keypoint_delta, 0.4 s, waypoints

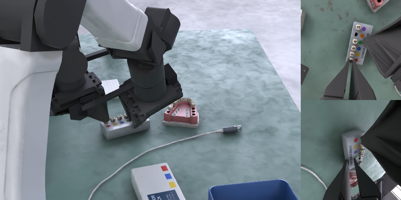R -46 472 784, 5 81 58, -51 -48 71, 15. L -102 461 790, 14 99 8, 43 1 -91, 8. Camera 1359, -1 48 88, 100 3 0

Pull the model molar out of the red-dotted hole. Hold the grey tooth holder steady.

R500500500498498503502502497 L500487500497500506504500491
